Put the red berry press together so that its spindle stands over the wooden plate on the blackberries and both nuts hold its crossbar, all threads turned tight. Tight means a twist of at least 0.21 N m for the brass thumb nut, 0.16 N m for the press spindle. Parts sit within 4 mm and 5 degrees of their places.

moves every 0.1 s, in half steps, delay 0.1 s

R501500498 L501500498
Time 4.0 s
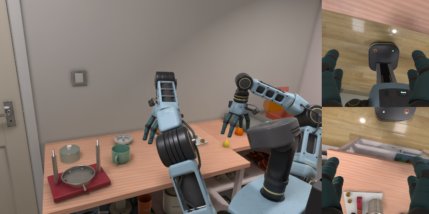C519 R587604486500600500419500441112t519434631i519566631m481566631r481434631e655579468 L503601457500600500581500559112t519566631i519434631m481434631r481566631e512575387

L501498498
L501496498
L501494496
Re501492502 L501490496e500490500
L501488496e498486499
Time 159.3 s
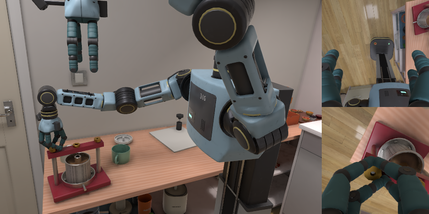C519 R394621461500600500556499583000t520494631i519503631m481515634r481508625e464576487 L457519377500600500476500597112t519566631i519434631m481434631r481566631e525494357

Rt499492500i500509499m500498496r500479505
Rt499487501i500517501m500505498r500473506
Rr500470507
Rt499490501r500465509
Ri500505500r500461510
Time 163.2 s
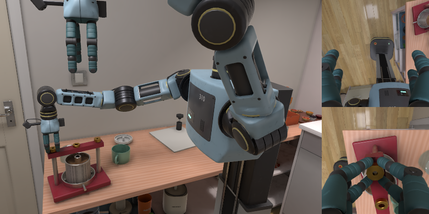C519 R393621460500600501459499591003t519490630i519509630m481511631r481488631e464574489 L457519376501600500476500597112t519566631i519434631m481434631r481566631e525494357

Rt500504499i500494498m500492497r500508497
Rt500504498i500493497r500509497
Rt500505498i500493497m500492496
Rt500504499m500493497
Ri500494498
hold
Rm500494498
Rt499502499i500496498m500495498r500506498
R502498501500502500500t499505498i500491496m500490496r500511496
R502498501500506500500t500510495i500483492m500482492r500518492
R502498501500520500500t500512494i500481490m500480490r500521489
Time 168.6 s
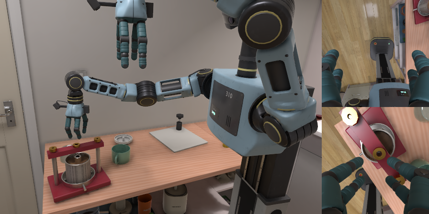C519 R416608470499600500507500600037t519474631i519526631m481526631r481474631e483571497 L480518386499600499476501597112t519566631i519434631m481434631r481566631e544494366

hold
hold
hold
hold
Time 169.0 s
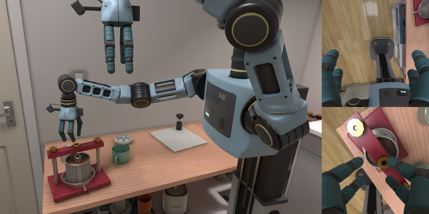C519 R411609468500600500506500600037t519474631i519526631m481526631r481474631e482571497 L475520384501600500476500597112t519566631i519434631m481434631r481566631e544494365

hold
hold
hold
hold
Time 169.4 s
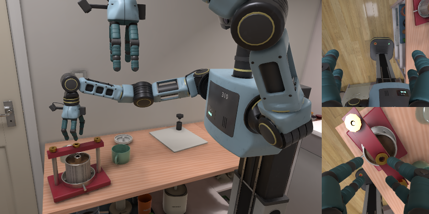C519 R413609468500600500507500600037t519474631i519526631m481526631r481474631e482571497 L476519384501600500476500597112t519566631i519434631m481434631r481566631e544494366

hold
hold
R512498510t500492500i500508500m500508500r500492500
R517502519500498500500
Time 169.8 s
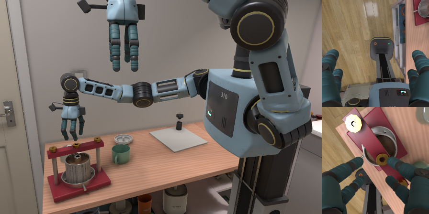C519 R413609468500600500507500600037t519474631i519526631m481526631r481474631e482571497 L476519385500600500476500597112t519566631i519434631m481434631r481566631e545494365

R533506538500494500500
R550510560500492500500
R569510586500488500500m500502500e540548609 L504500501
R585512605500486500500e552526641
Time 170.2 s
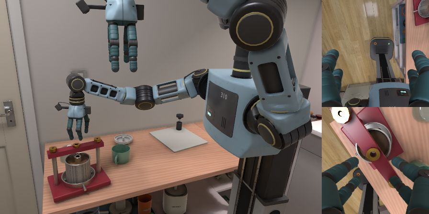C519 R418610475499600500503500600052t519466631i519534631m481533631r481466631e484576504 L476520384501600500476500597112t519566631i519434631m481434631r481566631e544494365

R595514618500484500500e566496664
R601518622499482498500e579474663
R602520624499480496500e591466648
R603518622499478496500
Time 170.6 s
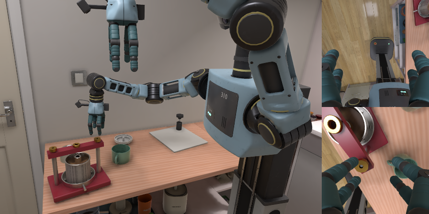C519 R433613494498600500494500600052t519466631i519534631m481534631r481466631e495578530 L476519385501600500476500597112t519566631i519434631m481434631r481566631e544494365

R602516624501476496500
R602516624501474498500
R602516624501474498500
R603514622501472498500
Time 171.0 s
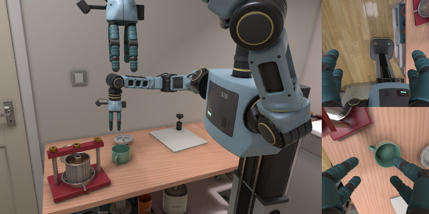C519 R449616515498600500480500598052t519466631i519534631m481534631r481466631e514570551 L476520385501600500476500597112t519566631i519434631m481434631r481566631e544494365

R601512622501472498500e606320538
R601512622501472498500
R600512624499474498500
R600514626499474498500
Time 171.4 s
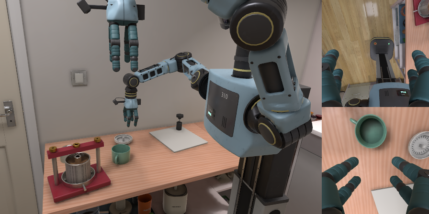C519 R466619535499600500464499593052t519466631i519534631m481534631r481466631e532541560 L476519385501600500476500597112t519566631i519434631m481434631r481566631e544494365

R600514626500474500500
R600516626500474500500
R600516626502474501500
R600514624502474499500
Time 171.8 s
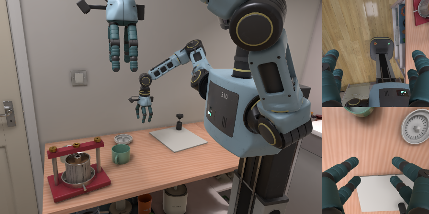C519 R482622556499600499451500587052t519466631i519534631m481534631r481466631e546526558 L476519385501600500476500597112t519566631i519434631m481434631r481566631e544494366

R601514622502474499500
R601514622502474499500
R598516623501476498500
R598516623501476498500
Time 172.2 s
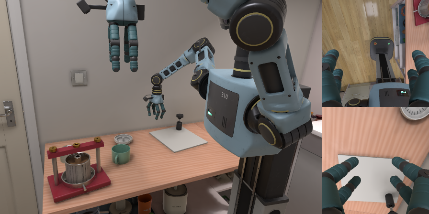C519 R499625577499600500438500579052t519466631i519534631m481534631r481466631e556523556 L476520385501600500476500597112t519566631i519434631m481434631r481566631e544495366

R598516623501476498500
R599516621502474499500
R599516621502474501500
R599516621502476499500
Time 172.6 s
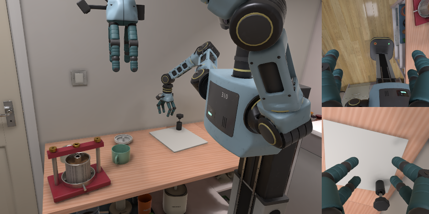C519 R515628598499600499428500569052t519466631i519534631m481534631r481466631e562528557 L476520385501600500476500597112t519566631i519434631m481434631r481566631e544495366

R597516621502476499500
R594516618502476499500
R583514604502478499500
R569510588502482499500
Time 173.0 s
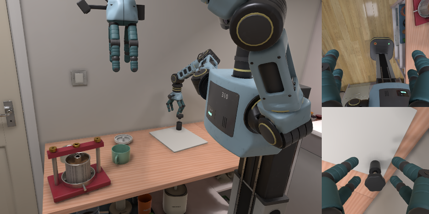C519 R531631619499600499419500559052t519466631i519534631m481534631r481466631e565537560 L476520385501600500476500597112t519566631i519434631m481434631r481566631e544495365

R549506562502488499500
R532502540502492499500
R515500521
hold
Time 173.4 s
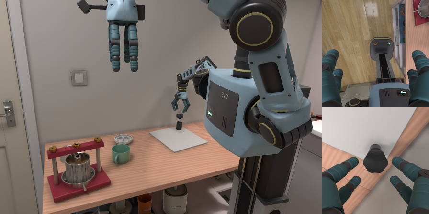C519 R540632629499600499415500553052t519466631i519534631m481534631r481466631e562547562 L476519385501600500476500597112t519566631i519434631m481434631r481566631e544495365

R502498501
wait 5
R501498496
hold
hold
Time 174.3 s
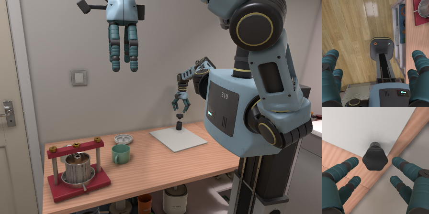C519 R540632630500600500415500553052t519466631i519534631m481534631r481466631e561548562 L476520385501600500476500597112t519566631i519434631m481434631r481566631e544495365

hold
R501506496500504500500
R500514494500506500500
R500526494500508500500
R499536496500508500500
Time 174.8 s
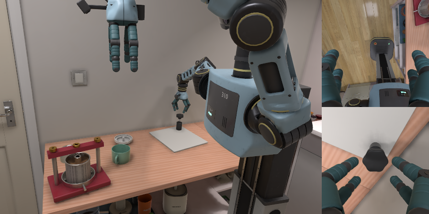C519 R540633629500600500416500554052t519466631i519534631m481534631r481466631e561548562 L476520385501600500476500597112t519566631i519434631m481434631r481566631e544495365

R501540496
R501540498
R502534499
R501526498
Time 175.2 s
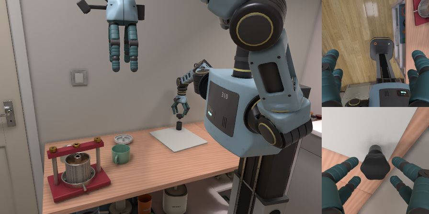C519 R540640629500600500418500557052t519466631i519534631m481534631r481466631e559552563 L476520385501600500476500597112t519566631i519434631m481434631r481566631e544495365

hold
hold
R503500497
hold
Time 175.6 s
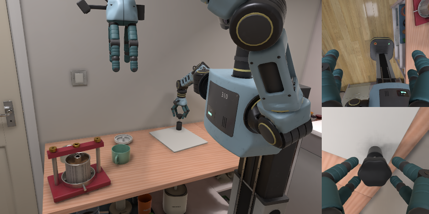C519 R539643629500600500418500557052t519466631i519534631m481534631r481466631e558555563 L476520385501600500476500597112t519566631i519434631m481434631r481566631e544495365

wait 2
Rt500505500i500495500m500495500r500505500
hold
Rt500505500i500495500m500495500
Rt500505500i500495500m500495500r500505500
Rt500505500i500495500m500495500r500505500
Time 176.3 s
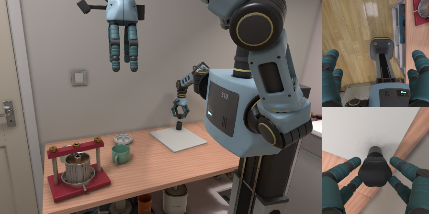C519 R539644629500600500418500557044t519470631i519530631m481530631r481470631e558555563 L476520385501600500476500597112t519566631i519434631m481434631r481566631e544495365

Rt500505500i500495500m500495500r500505500
Rt500501500i500495500m500499500r500505500
Rt500505499i500492498m500491498r500508499
Rt500515495i500478492m500477492r500521493
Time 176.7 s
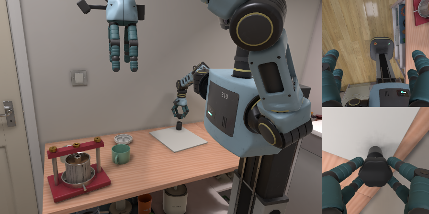C519 R539643629500600500418500557037t519474631i519527631m481527632r481473631e558555563 L476520385501600500476500597112t519566631i519434631m481434631r481566631e544495365

Rt500524491i500466485m500465484r500533485
Rt500524490i500464483m500463482r500536483
Rm500464483
hold
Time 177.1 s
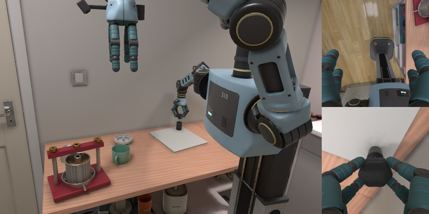C519 R539644629500600500418500557031t519477630i519524630m481524631r481476631e558555563 L476520385501600500476500597112t519566631i519434631m481434631r481566631e544495365

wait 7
R502492499
R502480499
R503458497
R505430497
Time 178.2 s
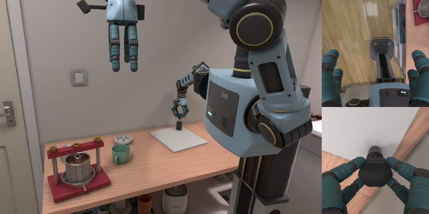C519 R539643629500600500418500557031t520477630i519524631m481524631r481476631e558554563 L476520385501600500476500597112t519566631i519434631m481434631r481566631e544495365

R504400495501494502500
R500370492501484502500
R483362472499462502500e533412478
R460374443500436500500
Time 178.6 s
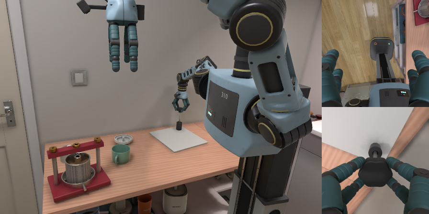C519 R540629629499600500416499554031t520477630i519524630m481524631r481476631e563545561 L476520385501600500476500597112t519566631i519434631m481434631r481566631e544495365

R433404413500418500500
R415436389500410500500
R404460375500410500500
R402472370498410499500
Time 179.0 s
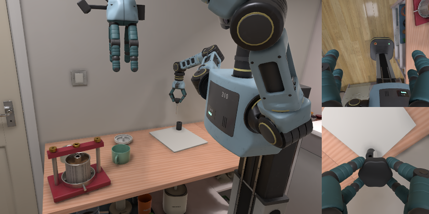C519 R530611617500600501401500517031t520477630i519524631m481524631r481476631e570530556 L476519385500600500476500597112t519566631i519434631m481434631r481566631e544494365

R400476368498410501500
R400478368498410501500
R400478368498410501500
R400478368498410501500
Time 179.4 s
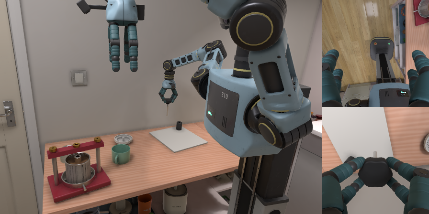C519 R513607596500600501406500466031t520477630i519524631m481524631r481476631e571525553 L476520385501600500476500597112t519566631i519434631m481434631r481566631e544494365

R400478368498410501500
R400478368498410501500
R400476368498410501500t499521492i501466484m501465483r501534483
R400476368499410502500i501466483m501465483r501534483
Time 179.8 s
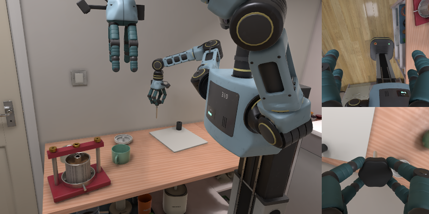C519 R496603575500600501435501424031t520477630i519524631m481524631r481476631e567525555 L476520385501600500476500597112t519566631i519434631m481434631r481566631e544494365

R402476368499410502500i501466483m501465483r501534483
R402478368499410502500i501466483m501465483r501534483
R402478368498410501500i501466483m501465482r501534483
R400476370498412501500i501466484m501465483r501534483
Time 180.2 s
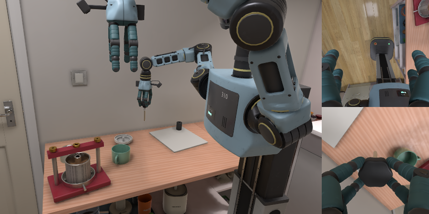C519 R479599553500600501482501402031t520477630i519524630m481524631r481476630e554530559 L476520385500600500476500597112t519566631i519434631m481434631r481566631e544494365

R400476370498412501500i501466484m501465483r501534483
R402476370499412502500i501466484m501465483r501534483
R402478368499412502500i501466484m501465483r501534483
R402478370499412502500i502466483m502465483r502534483
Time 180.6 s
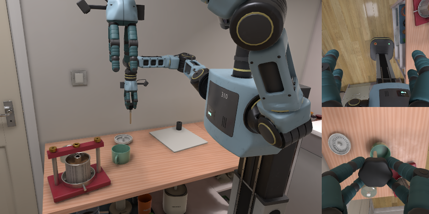C519 R462596532500600500533500406031t520477630i519524630m481524631r481476630e532546561 L476520385500600500476500597112t519566631i519434631m481434631r481566631e544494365

R402478368499412502500i502466483m502465483r502534483e346592407
R403478367499412502500i502466483m502465483r502534483e362534399
R403476367501412502500i502466484m502465483r502534483e378490395
R402478368501412502500i502466484m502465483r502534483e390460390
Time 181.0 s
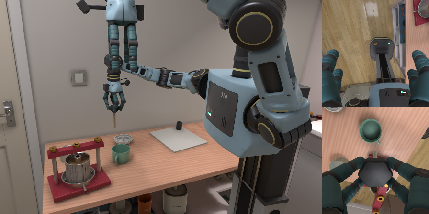C519 R445593510501600499575499434031t520477630i519524630m481524631r481476630e506564548 L476520385500600500476501597112t519566631i519434631m481434631r481566631e544494365

R402480370501412502500i502466483m502465483r502534483e405456382
R401486372501412504500i502466483m502465483r502534483e413458367
R408490383501420504500i502466483m502465483r502534483
R421496397501430504500i502466483m502465483r502534483
